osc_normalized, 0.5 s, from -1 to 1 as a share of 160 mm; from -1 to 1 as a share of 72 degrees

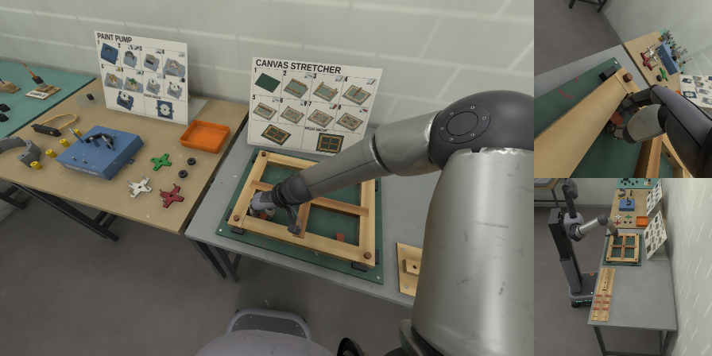R 402 53 19, 3 -1 -100, 13 99 0, 17, tips 13 23 105, 20 53 105, 5 54 106, -8 36 47. Base. Head 7 53. Camera 125 7 581, 59 7 -80, 12 -99 0

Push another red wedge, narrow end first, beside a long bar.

[0.000, 0.000, 0.000, 0.000, 0.000, 0.000, 0.20, -0.002, -0.048, 0.002, -0.003, 0.068, 0.000, 0.001, 0.051, 0.000, 0.000, -0.006, 0.026, 0.000, 0.000, 0.000, 0.000, 0.000]
